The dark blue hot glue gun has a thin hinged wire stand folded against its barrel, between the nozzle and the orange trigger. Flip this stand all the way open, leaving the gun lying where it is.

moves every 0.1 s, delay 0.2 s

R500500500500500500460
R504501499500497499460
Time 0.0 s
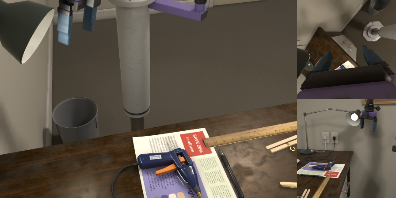C542 R454593411477597490535517592094e457489462

R510502498499492498460
R517503497499487498500
R523504496499484498500
R526505494498482497460e503503499
R527505493497482497460
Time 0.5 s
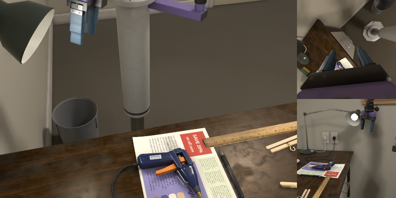C542 R461595410482597486518518597054e458489461

R527505492497482497460
R526506490497482498460
R525507489497482498475
R525507489496482498500
R524506487496482499500
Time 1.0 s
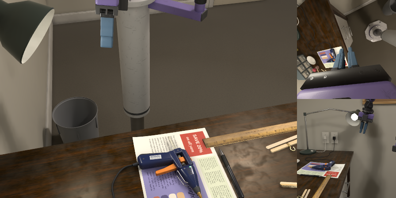C542 R478598405495597475482524595000e462490457

R523507486496482499500
R523507485495483499500
R522508484494483500500
R520508482494483500500
R519509482494483500500
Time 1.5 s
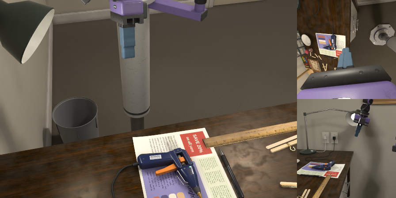C542 R489602398504594467454531583000e468493450

R518509481493483501500
R517509480493483501500
R516509480493483501500
R514510479492483502500
R513510478491484502500
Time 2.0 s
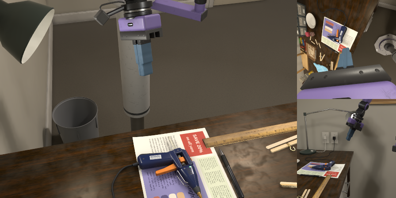C542 R500607387516590459429539559000e472500443

R512510478491484502500
R509509483493487502500
R505505489495492501500
R503503492497495501500
R503503493497496501500
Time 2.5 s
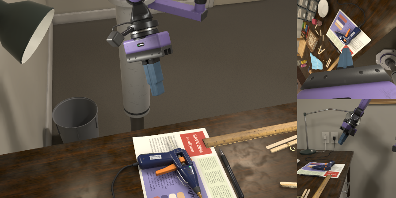C542 R506613377524584452416543533000e474511442

R503503493497496501500
R502503493497496500500
R502504494496496500500
R504507489494493502500
R507511483490488503500
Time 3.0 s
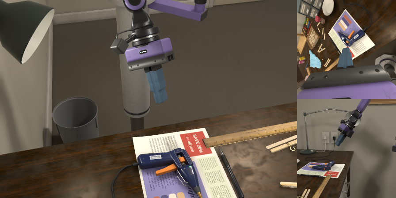C542 R507614374527583451413543524000e474515440

R508514480488486504500e504517482
R508516477486485505500e504520479
R508519475485484506500e504523477
R506518479487485506500e503522479
R506516483490488505500e503519481
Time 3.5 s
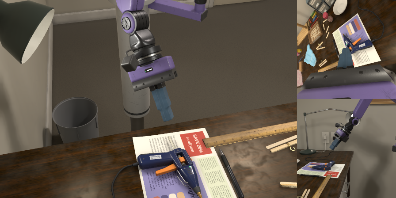C542 R512622363535574443408538494000e476524431

R506516486492491504500e504518483
R505514490495495502500e503515488
R503510494498498501500e502510493
R501505497
R500503499
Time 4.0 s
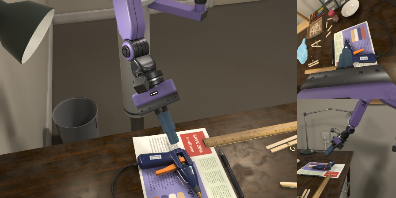C542 R515630356539569439408531476000e478533423

hold
hold
hold
R505509492
R510519485500501500500
R511524484
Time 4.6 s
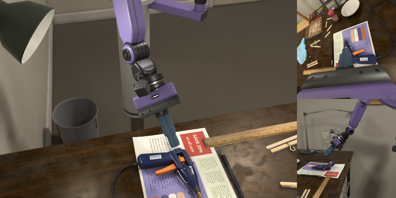C542 R516632355539569439408531476000e479535421

R509523485
R505519490500501500500
R503515495
R502511498
R500508500499500500532
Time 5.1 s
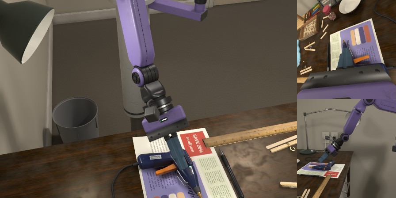C542 R520643348538569439408531477000e482548416

hold
hold
hold
hold
hold
